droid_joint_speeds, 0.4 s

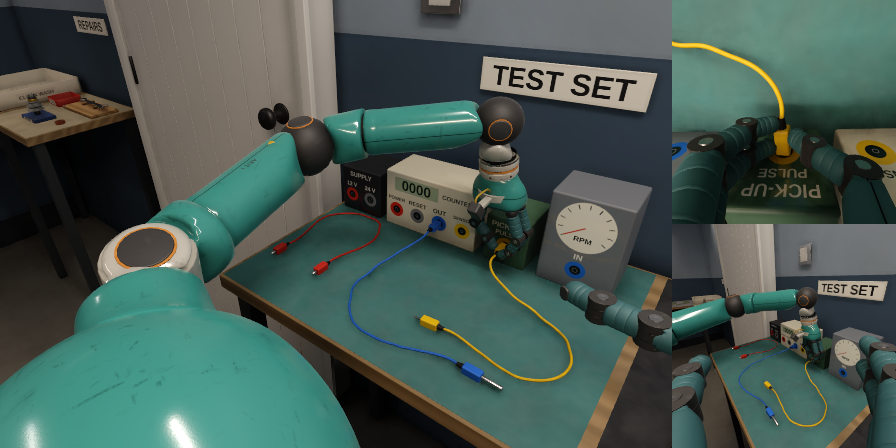R joints 43 66 40 137 117 -57 85, 384 -174 284, 40 91 -7, 92 -40 3, 126, tips 0 -75 146, 12 74 147, -12 74 147. L joints 121 54 -73 76 93 -90 -35, 640 131 51, 14 -5 -99, -8 99 -6, 7, tips 0 11 144, 12 -12 146, -12 -14 146. Torso joints 340. Base. Camera 16 -254 514, 50 70 -51, 80 -60 -5

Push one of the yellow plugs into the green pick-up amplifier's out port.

[0.00, 0.00, 0.00, 0.00, 0.00, 0.00, 0.00, 0.00, 0.000, 0.000, 0.000, 0.000, 0.000, 0.000, 0.000, 0.000, 0.000, 0.04, 0.00, 0.01, 0.00, 0.01, -0.05, 0.09, 0.75, 0.000, 0.049, 0.014, 0.000, -0.044, 0.009, 0.000, -0.040, 0.011, 0.000, 0.000, 0.000, 0.000]
